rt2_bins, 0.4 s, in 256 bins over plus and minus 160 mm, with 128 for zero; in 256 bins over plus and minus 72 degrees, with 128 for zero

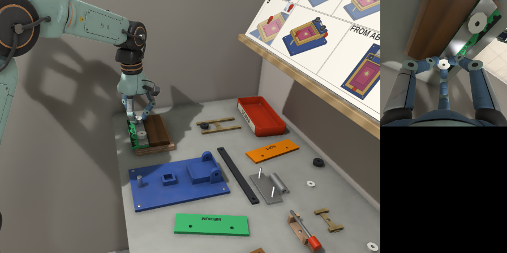R 439 213 50, 1 0 -100, -98 22 -1, 20, tips 0 -18 146, 17 9 146, -15 9 146. Base. Camera 145 -558 523, 45 72 -53, 85 -53 0

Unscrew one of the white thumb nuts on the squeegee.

0 128 129 128 128 128 183 246 128 128 128 128 128 128 128 128 128 128 128 128
